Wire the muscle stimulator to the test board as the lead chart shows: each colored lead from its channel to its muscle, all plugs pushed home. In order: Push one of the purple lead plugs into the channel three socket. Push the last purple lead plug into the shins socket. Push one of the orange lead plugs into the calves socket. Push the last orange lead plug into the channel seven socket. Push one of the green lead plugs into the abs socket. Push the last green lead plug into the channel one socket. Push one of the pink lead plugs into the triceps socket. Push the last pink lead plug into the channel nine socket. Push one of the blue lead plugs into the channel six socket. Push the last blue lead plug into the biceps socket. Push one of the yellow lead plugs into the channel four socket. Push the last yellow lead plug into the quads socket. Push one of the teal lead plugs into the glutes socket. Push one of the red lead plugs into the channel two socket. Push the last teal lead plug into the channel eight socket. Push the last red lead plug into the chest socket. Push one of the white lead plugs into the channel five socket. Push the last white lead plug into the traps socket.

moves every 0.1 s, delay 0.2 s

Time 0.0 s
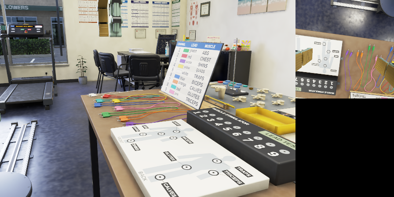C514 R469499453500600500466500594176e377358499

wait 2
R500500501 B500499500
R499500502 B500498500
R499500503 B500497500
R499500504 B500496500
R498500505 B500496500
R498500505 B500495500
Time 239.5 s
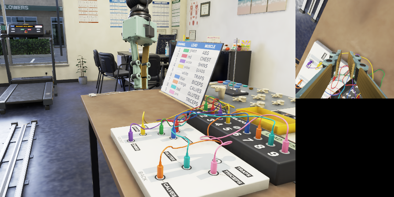C514 R490543490498596471561524575021e423369502

R473507544505489518500
R472506543505490518500
R473507543505490518500
R472508544504489518500
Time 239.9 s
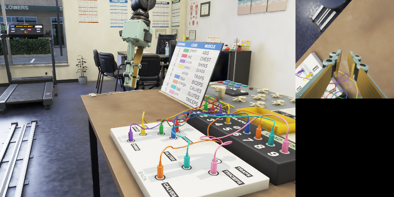C514 R479545508480594473541533585021e425374512

R472507544504489518500
R472507545504490518500
R473507544505490518500
R472507544505490518500
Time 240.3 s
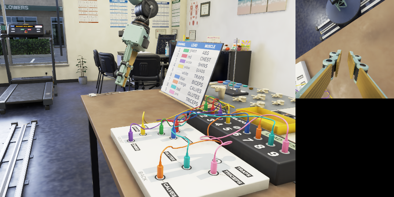C514 R468548526463589472519536591021e428383525

R471507544504490518500
R471508544504490517500
R471508545504489517503
R471508545504489518503
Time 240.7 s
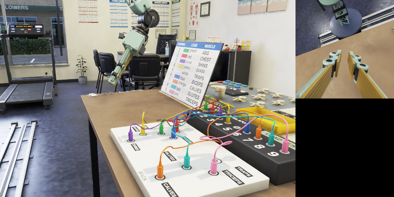C514 R456550544448580469496534594021e430395539

R471508545504490518503
R471509544504490518500
R470509544504490518500
R470510545504490518500
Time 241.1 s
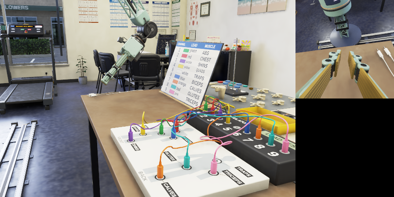C514 R445553562437568463474526593024e430409555

R471511544504490517500
R472513542503490517500
R474515539503490517500
R478517532503492515500
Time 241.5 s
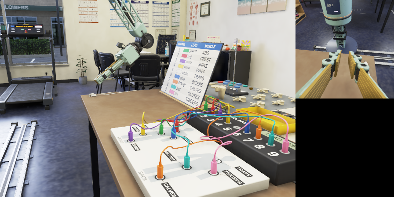C514 R433556580429555455455513588024e427427572

R483517523502494512500
R489515514
R494512508501500504500
R497506503
